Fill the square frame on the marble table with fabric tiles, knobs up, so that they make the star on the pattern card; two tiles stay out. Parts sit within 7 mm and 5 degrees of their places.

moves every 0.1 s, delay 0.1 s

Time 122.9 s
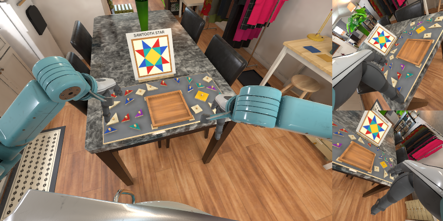C551 R541598319500600500513500599096t515488623i521606624m504606625e609559275 L455593331500600500488500401096t515512623i521394624m504394625e397583276

hold
B503498503
B511493510
B521487520
B532481530
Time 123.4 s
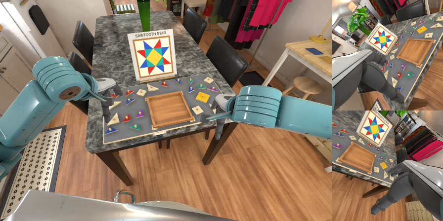C551 R541598319500600500513500599096t515488623i521606624m504606625e610560276 L455593331500600500487500401096t515512623i521394624m504394625e397583278

B541476538
B547472545
B552469549
B554468551
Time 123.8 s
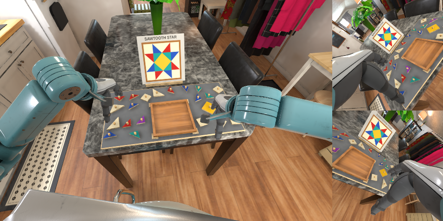C551 R541598319500600500513500599096t515488623i521606624m504606625e609559276 L455593331500600500487500401096t515512623i521394624m504394625e397583277

B554469551
B552471549
B547473544
B540476538
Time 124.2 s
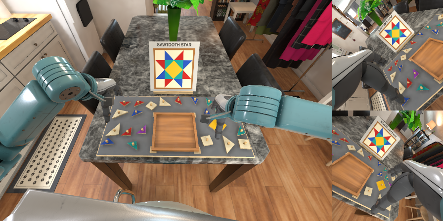C551 R541598319500600500513500599096t515488623i521606624m504606625e608559275 L455593331500600500487500401096t515512623i521394624m504394625e396583276

B531481531
B522486522
B512493511
hold
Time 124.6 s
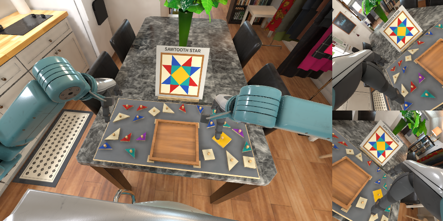C551 R541599319500600500513500599096t515488623i521606624m504606625e608559275 L455593331500600500487500401096t515512623i521394624m504394625e396583276

hold
hold
hold
hold
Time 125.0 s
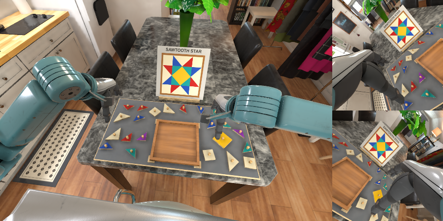C551 R541598319500600500513500599096t515488623i521606624m504606625e609559275 L455593331500600500487500401096t515512623i521394624m504394625e397583277

hold
hold
hold
hold
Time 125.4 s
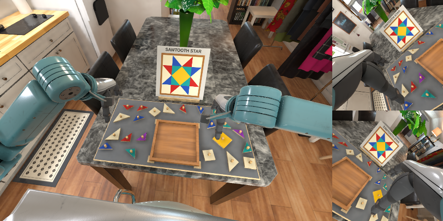C551 R541598319500600500513500599096t515488623i521606624m504606625e609559275 L455593331500600500487500401096t515512623i521394624m504394625e397583277

hold
Lm500501500
Li498500500m500515500
Li496500500m500547485
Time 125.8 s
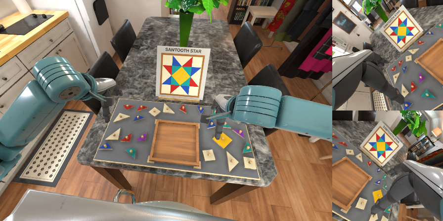C551 R541598319500600500513500599096t515488623i521606624m504606625e609559275 L455593331500600500487500401096t515512623i520394624m504403625e397583276

Li495500500m501555465
Lm502542453
Li498500500m502518464
hold
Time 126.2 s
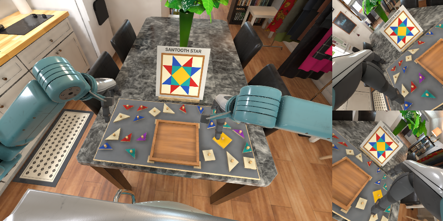C551 R541598319500600500513500599096t515488623i521606624m504606625e609559275 L455593331500600500487500401072t515512623i516396624m506455580e397583276

hold
hold
Rm500499500 Lm500500499
Ri498500500m500485500
Ri496500500m500453485
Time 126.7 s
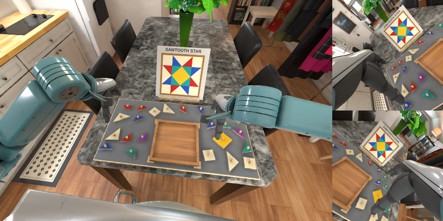C551 R541598319500600500513500599096t515488623i521606624m504603625e609559275 L455593331500600500487500401072t515512623i516394624m506456574e397583276

Ri495500500m501445465
Rm502458453
Ri498500500m502482464
hold
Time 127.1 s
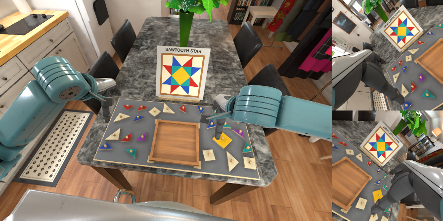C551 R541598319500600500513500599072t515488623i516604624m506545580e609559275 L455593331500600500487500401072t515512623i516394624m506456574e397583276

hold
hold
R500502500m500500499 L500502500
R500506500e498516497 L500506500e501507500
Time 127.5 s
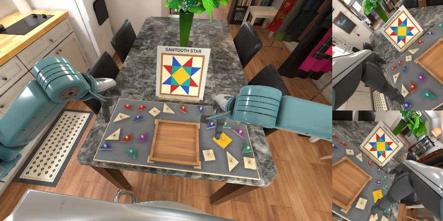C551 R541599319500600500513500599072t515488623i516605624m506544575e609560275 L455593331500600500487500401072t515512623i516394624m506456574e397583276

R500512500e496529496 L500512500e502515500
R500519500e495536496 L500519500e502521500
R500524500e495538495 L500524501e501524499
R500527500e495539495 L500527501e501526498
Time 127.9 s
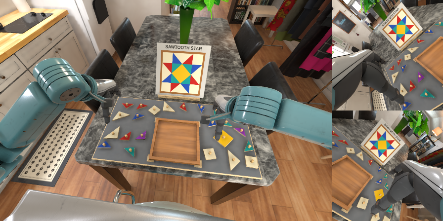C551 R541599318500600500513500599072t515488623i516605624m506544574e607567273 L455594330500600500487500401072t515512623i516394624m506456574e397584275

R500526500e496537496 L500526500e501525498
R500523500e496533497 L500523499e501524500
R500521500e496531499 L500521500e501523501
R500522500e496530499 L500521500e501523502
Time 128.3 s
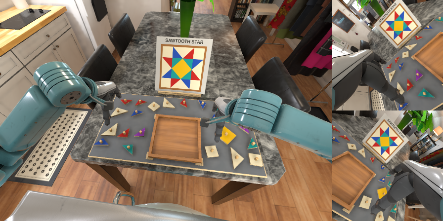C551 R541600317500600500513500599072t515488623i516605624m506544574e605572270 L455595329500600500487500401072t515512623i516394624m506456574e397585274

R500522500e496530499 L500522500e501523502
R500522501e496530499 L500522500e501523502
R500522501e496531499 L500522500e501524501
R500522500e496531499 L500521500e501523502
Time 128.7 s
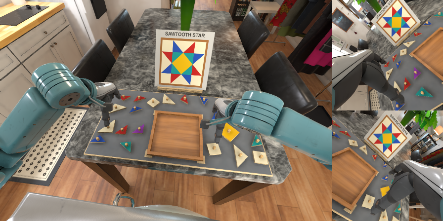C551 R541600316500600500513500599072t515488623i516605624m506544574e604575268 L455595328500600500487500401072t515512623i516394624m506456574e397585273

R500522500e495531499 L500522500e501523501
R500520500e495531499 L500521500e501523502
R500521499e494532499 L500521500e501523502
R500519500e493532500 L500518500e502523504
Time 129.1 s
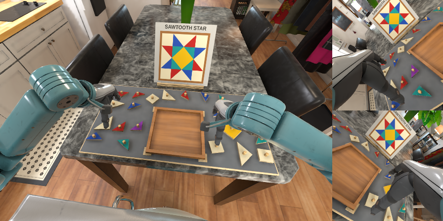C551 R541600314500600500513500599072t515488623i516605624m506544574e601579266 L454595326500600500487500401072t515512623i516394624m506456574e398586272

R500514500e492530501 L500513500e503521506
R500507500e491522500 L500507500e502513504
R500502500e494511498
hold
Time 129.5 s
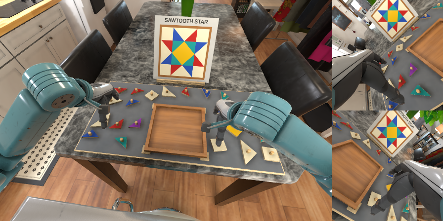C551 R541598313500600500513500599072t515488623i516605624m506544574e598583265 L454593325500600500487500401072t515512623i516394624m506456574e398586272

hold
hold
hold
R500502500 L500501500
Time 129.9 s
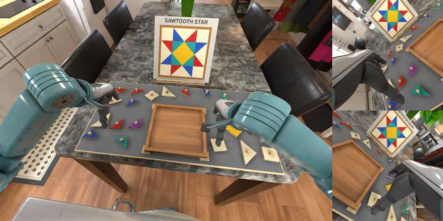C551 R541598313500600500513500599072t515488623i516605624m506544574e598583265 L454593325500600500487500401072t515512623i516394624m506456574e398586272

R500507500e492517496 L500507500e502508500
R500515500e483535493 L500515500e503519501
R500521500e480545492 L500522500e503526501
R500522501e481542494 L500522501e503526502
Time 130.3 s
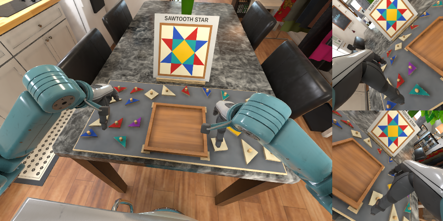C551 R540598312500600499513501599072t515488623i516605624m506544574e593590261 L454593324500600500487500401072t515512623i516394624m506456574e399587271

R500517500e489529498 L500517500e503522502
R500509499e498512501 L500508499e503513501
hold
R500500500 L500500500
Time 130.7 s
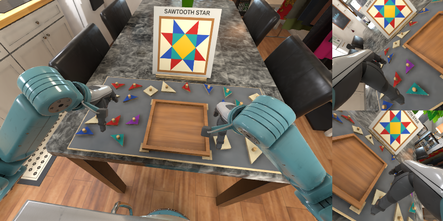C551 R540598310500600500513500599072t515488623i516605624m506544574e590592259 L454592322500600500487500401072t515512623i516394624m506456574e400588270

hold
hold
hold
R501501500500496500500t500504501i500496501 L496502508500505500500t500496501i500504501
R503502500500491500500t500510501i500491501 L492503517500511500500t500490501i500509501
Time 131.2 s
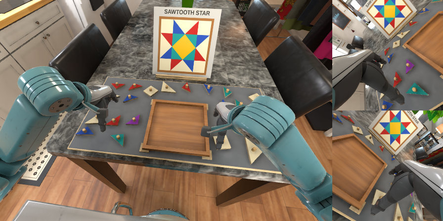C551 R540598310500600500512500599072t515488623i516605624m506544574e591592259 L454593323500600500487500401072t515512623i516395624m506456574e399588270

R505503500500485500500t500511501i500489501 L487506529500518500500t500489501i500511501
R507504500500479500500t500513500i500487500 L484508539500525500500t500487500i500513500
R509505500500473500500t500512500i500487500 L480510546500529500500t500488500i500513500
R510507500500469500500t500513500i500487500 L479512548501530499500t500487500i500513500
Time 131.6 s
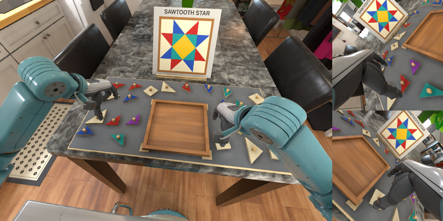C551 R543599310501600500487500599050t515502624i516590625m506544574e600589254 L448596336499600499458499409050t516498624i516410625m506456574e393582271

R511509500500468501500t500514500i500487500 L479514549501530499500t500486500i500513500
R511510500500468501500t500512500i500488500 L479515548501530500500t500488500i500512500
R510509500500471501500t500510500i500488500 L481515544501528500500t500490500i500512500
R509508500500476500500t500509500i500489500 L484514537501524500500t500491500i500511500
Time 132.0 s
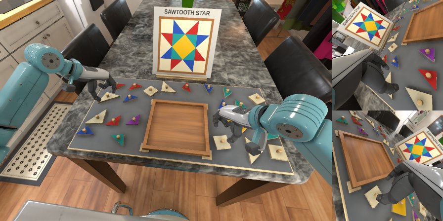C551 R547603310500600500445500583027t515517624i516574625m506544574e612583247 L439602356500600499424499435027t515483624i516426625m506456574e396576282

R507506500500482500500t500509500i500496500 L489511526501517500500t500491500i500504500
R504504500500488500500t500508500i499496500 L493507517501510500500t500492500i500504500
R502502500500494501500t500501499i500497499 L496503508500505501500t500499499i500503499
Rt500504498i500491498m500500498 Lt500496498i500509498m500500498
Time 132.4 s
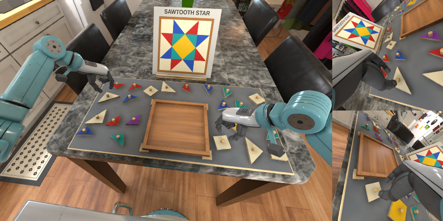C551 R549605310500600500427500568013t515527624i515567625m506544574e614580246 L435605366501600500412500453013t515473624i516433625m506456574e402572290

R500500500500500500500t500499500i499500500m500500501 Lt499500500i499500500m500500501
R500500500t500505500i500498500m500500499 Lt500495500i500502500m500500499
Rt500509499i501495499m500500497 Lt501492499i501505499m500500497
R500502499t500500501i500501501m500500501 L500502499t500502501i500498501m500500501
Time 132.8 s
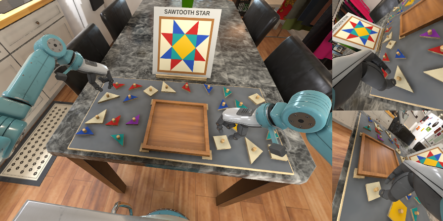C551 R549605310500600500426500567009t515529624i515563625m506544573e614580246 L435605366500600500411499454009t515470624i516437625m506456573e402572290

R499505497t500499500i500501500m500500502 L501505497t500498500i500502500m500500501
R499507496t500496501i499504501m500500502 L502507496t499504501i499496501m500500502
R499507497 L501507497501500500500m500500501
R500508498 L501508498
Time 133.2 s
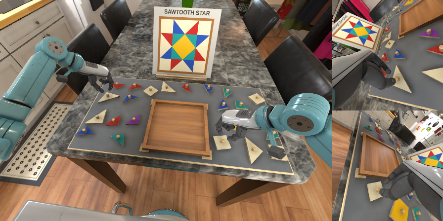C551 R549607309500600500426500568009t515530624i515564625m506543574e614581244 L435608365500600500411500454008t515470624i516437625m506457574e401573288

R500510499 L500509499
R500511500 L500511500
R500511500 L500511500
R500510500 L500509500
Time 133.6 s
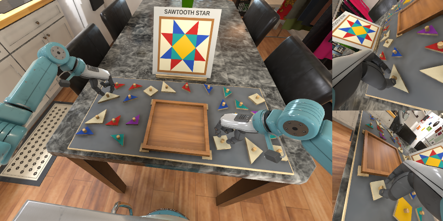C551 R549611309500600500426500568010t515529624i515564625m506544574e614582242 L435611365500600500411500454010t515471624i515436625m506457574e402575287

R500507500 L500507500
R500504500
R500502500 L500502500
hold
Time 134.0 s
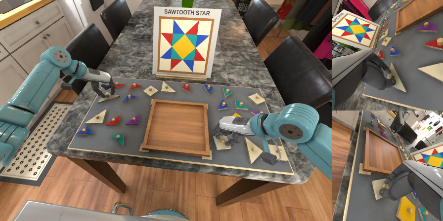C551 R549614309500600500426500568010t515529624i515564625m506544574e614583242 L435614365500600501411500454010t515471624i515436625m506457574e402575287

hold
Rt500505500i500496500
hold
Rt500505500i501495500
Rt500505500i501495500
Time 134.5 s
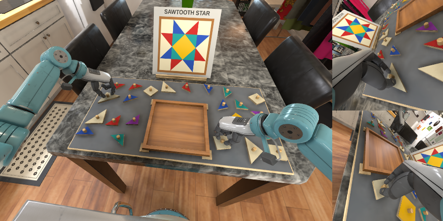C551 R549614309500600500426500568004t515533624i515561625m506543574e614583242 L435614365500600501411500454010t515471624i515436625m506457574e402575287

Ri501495500 Li499499500
Rt500504499i500497499
Rt501508497i501493497m500500497
Rt501512495i502489495 Lt501500500i500499501
R500496500m500500497
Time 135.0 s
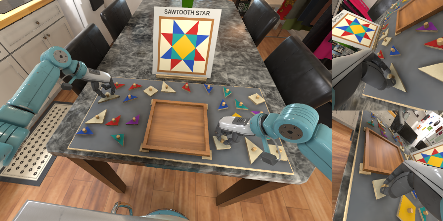C551 R549614309500600500426500568000t515535624i516558625m506544572e614583242 L435614365500600501411500454010t515471624i515436625m506457574e402575287

R500486500t501512496i502489496m500500497
R497479501m500500497 Li499498500
R493478501m500500497
R484483501500501500500m500500497
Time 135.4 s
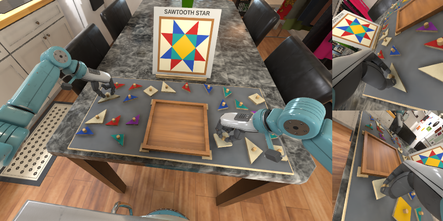C551 R548607309500600500426500568000t515536624i517557625m507544568e614581245 L435614365500600501411500454010t516471624i515436625m506457574e402575287

R474490501500503500500
R464495502500504500500m500500497
R458498502500505500500 Lt499500500i500498501
R454498503500505501500m500500497
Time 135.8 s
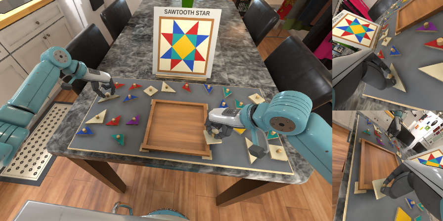C551 R534604310500600500430500571000t515536624i517557625m507544565e604586254 L435614365500600501411500454010t516471624i515436625m506457574e402575287

R453498503501505501500
R454500502501505501500 Li499497500
R454501502501505501500m500501499
R453501502500505500500
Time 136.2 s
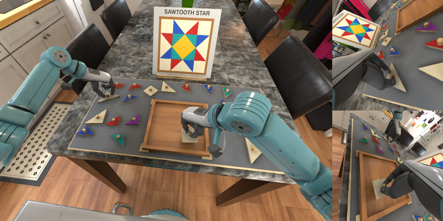C551 R515604311499600501436499576000t515536624i517557625m507544563e588591263 L435614365500600501411500454010t515471624i515436625m506457574e402575287

R453501503500505500500
R456502502501505501500
R462503502501504501500
R470503502501503501500
